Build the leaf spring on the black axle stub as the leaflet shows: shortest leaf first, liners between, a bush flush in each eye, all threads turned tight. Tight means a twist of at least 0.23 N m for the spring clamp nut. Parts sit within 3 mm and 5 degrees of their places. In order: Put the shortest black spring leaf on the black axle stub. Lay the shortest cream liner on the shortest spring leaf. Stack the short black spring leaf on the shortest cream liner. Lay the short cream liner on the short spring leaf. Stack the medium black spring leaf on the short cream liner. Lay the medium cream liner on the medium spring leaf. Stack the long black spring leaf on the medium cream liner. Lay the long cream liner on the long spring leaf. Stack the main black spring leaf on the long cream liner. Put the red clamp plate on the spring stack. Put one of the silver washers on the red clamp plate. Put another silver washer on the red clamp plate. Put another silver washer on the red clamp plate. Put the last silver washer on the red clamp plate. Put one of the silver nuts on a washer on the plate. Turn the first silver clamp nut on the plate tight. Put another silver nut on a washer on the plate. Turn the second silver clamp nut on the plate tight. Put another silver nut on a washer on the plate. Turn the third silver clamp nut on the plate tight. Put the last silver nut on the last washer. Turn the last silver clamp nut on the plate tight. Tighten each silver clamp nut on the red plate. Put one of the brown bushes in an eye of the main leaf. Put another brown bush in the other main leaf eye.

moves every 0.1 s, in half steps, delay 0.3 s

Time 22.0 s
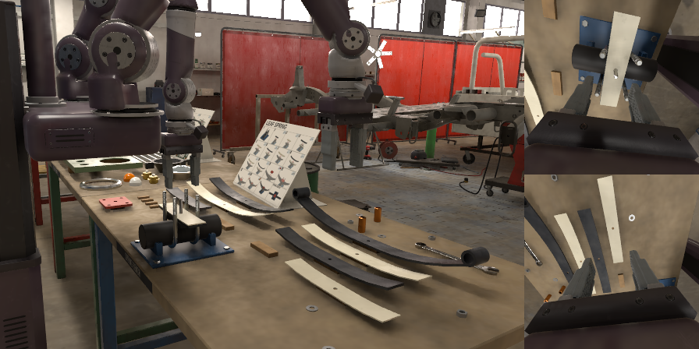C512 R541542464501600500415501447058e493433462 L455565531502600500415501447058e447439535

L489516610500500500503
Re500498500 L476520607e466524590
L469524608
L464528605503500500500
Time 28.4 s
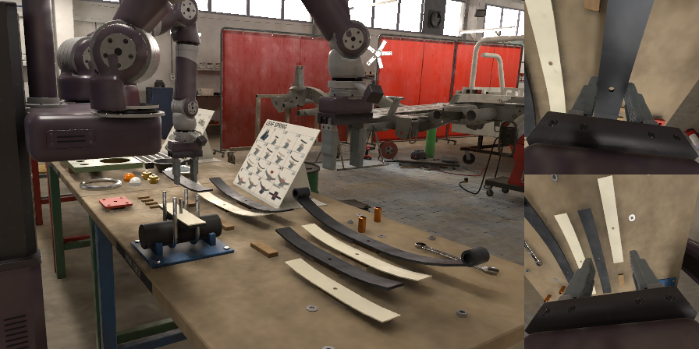C512 R541542464500600500415500447058e493433462 L445578591500600501415500447045e444451586

L536460406
L533464403
L529472402
L522482400500502500500
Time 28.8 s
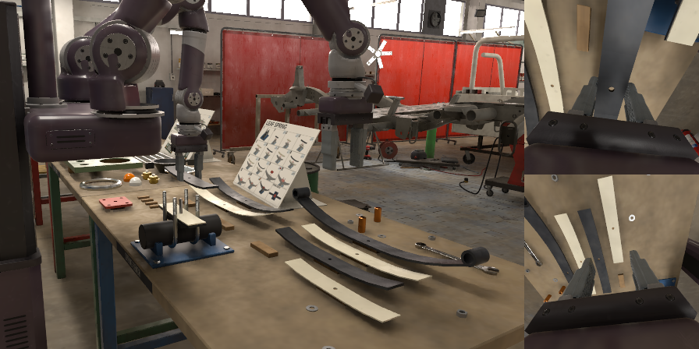C512 R541542464500600500415500447058e493433462 L452572573500600501415500447045e449445572

L509488397e505496404
L498492396
L484492398
L473492404
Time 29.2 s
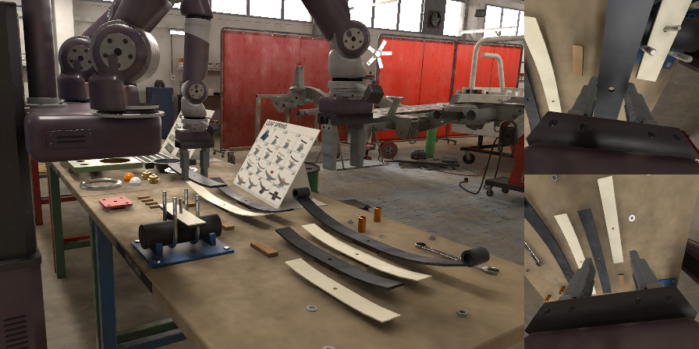C512 R541542464500600500415500447058e493433462 L459567550500600501415500447045e453440546

L473498423499502498500
L477504446
L487502472
L495498491
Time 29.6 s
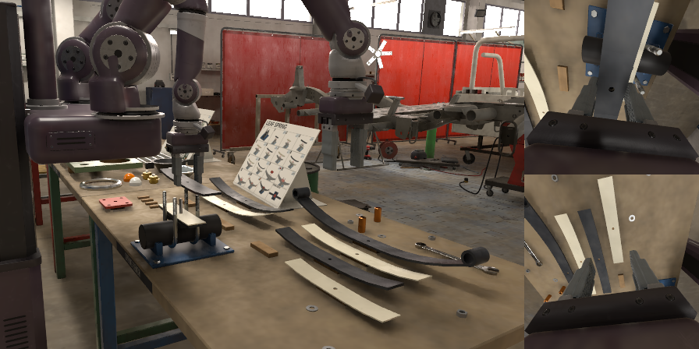C512 R541542464500600500415500447058e493433462 L455567529500600501415501448045e451440528

hold
hold
hold
hold
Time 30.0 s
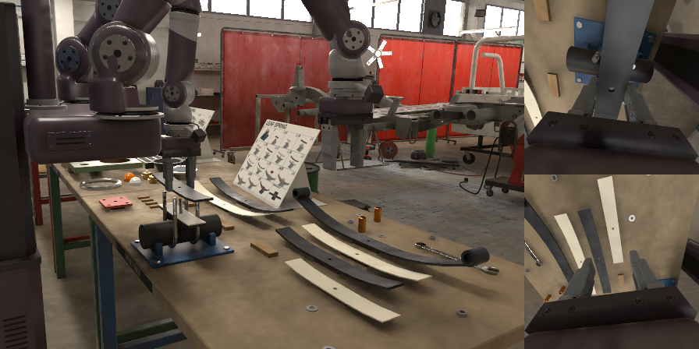C512 R541542464500600500415500447058e493433463 L453568523501600500415501448045e451441524

hold
L496496501
hold
hold
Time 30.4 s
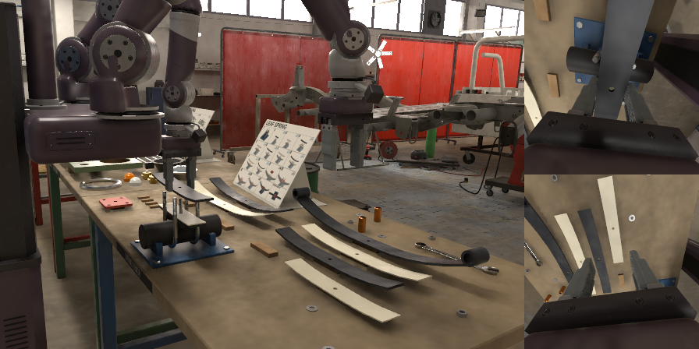C512 R541542464500600500415500447058e493433462 L453568523501600500414501448045e451441524

L497494500
hold
L497498500
L500506500500498500500
L501514502
L500518503
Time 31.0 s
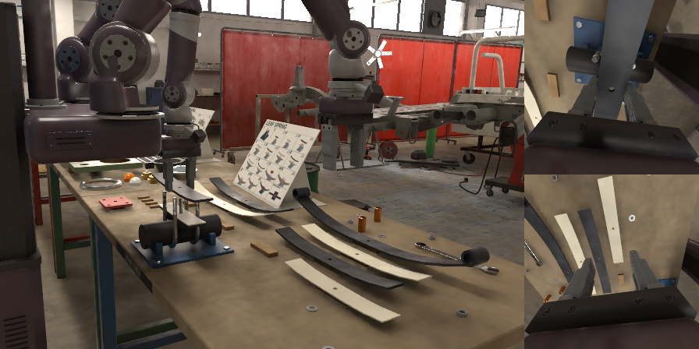C512 R541542464500600500415500447058e493433462 L453568523501600500415501448045e451442524

L496518501
L496520501
L497526500
L497534500
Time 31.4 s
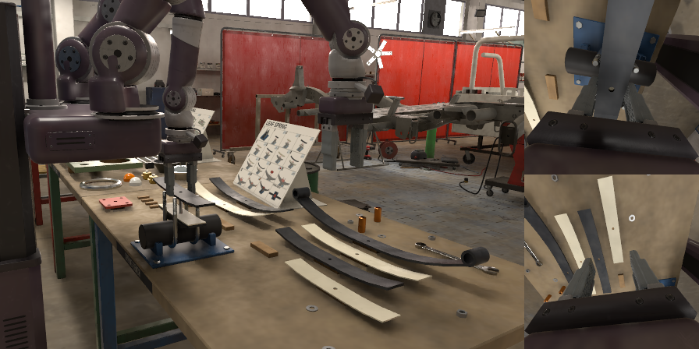C512 R541542464500600500415500447058e493433462 L454572524500600500415500447045e454446523

L497534500
L496528501
L496516501500500500500
L496504501
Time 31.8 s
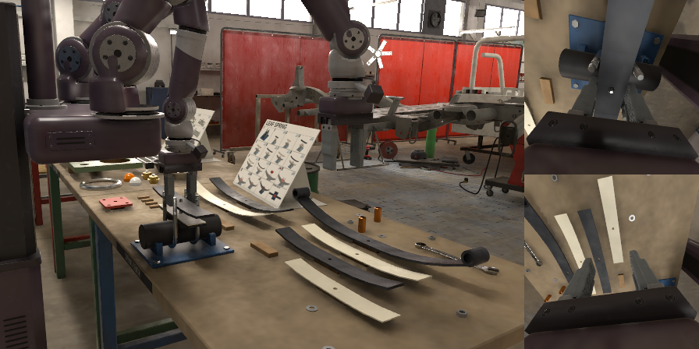C512 R541542464500600500415500447058e493433462 L454578524500600500415500447045e458452522

hold
L497496500501500502500
hold
hold
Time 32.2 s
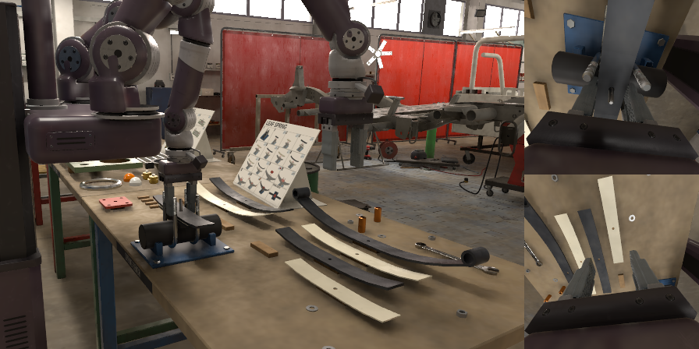C512 R541542464500600500415500447058e493433462 L454583524501600500415500447045e460457522

L498500501501500502513
hold
hold
L496498501
L496484501
